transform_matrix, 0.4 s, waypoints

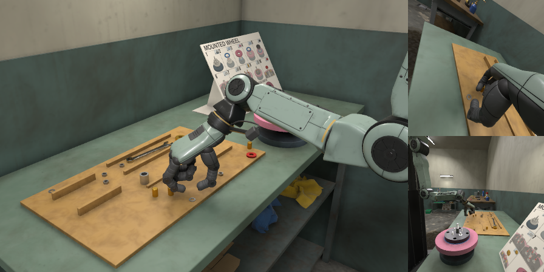R 496 174 29, 1 2 -100, 37 93 3, 13, tips 22 34 129, 23 79 131, 8 52 89, -13 49 79. Base. Camera -116 556 493, 75 -52 -41, -57 -83 0
matrix: -0.929 0.369 0.012 0.496 0.369 0.929 0.024 0.174 -0.003 0.027 -1.000 0.029; gripper: 0.013; thumb: 0.022 0.034 0.129; index: 0.023 0.079 0.131; middle: 0.008 0.052 0.089; ring: -0.013 0.049 0.079
base: 0.000 0.000 0.000

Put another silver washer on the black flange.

matrix: -0.933 0.361 0.005 0.490 0.361 0.932 0.030 0.177 0.006 0.029 -1.000 0.006; thumb: 0.022 0.033 0.129; ring: -0.013 0.048 0.079
